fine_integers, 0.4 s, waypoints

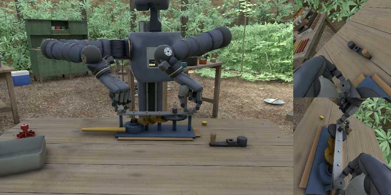R 516 -234 95, 0 0 -100, 55 83 -1, 9, tips 16 30 124, 15 63 125, 7 45 63, -10 43 56, -22 42 51. L 573 19 95, 0 0 -100, -41 -91 0, 9, tips 14 -30 124, 15 -63 125, 7 -45 63, -10 -43 56, -22 -42 51. Base. Camera 1305 -274 360, -95 17 -27, 18 98 -1
51612,-23423,9483,-9022,-30067,78,876,1589,3021,12410,1515,6342,12519,691,4451,6273,-1003,4320,5561,-2196,4217,5062,57272,1916,9454,30687,-6636,9,926,1351,-2993,12372,1517,-6350,12504,659,-4487,6265,-990,-4259,5591,-2179,-4166,5068,0,0,0

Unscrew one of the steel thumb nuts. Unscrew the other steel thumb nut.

51645,-23458,9463,3130,-31271,-20,0,1632,4682,11908,1794,4684,11958,690,4455,6267,-1015,4344,5548,-2123,4130,5131,57161,1927,9474,30983,5482,-140,0,1753,-4486,11971,1818,-4819,11996,657,-4494,6264,-1068,-4336,5594,-2112,-4089,5120,-18,0,-3
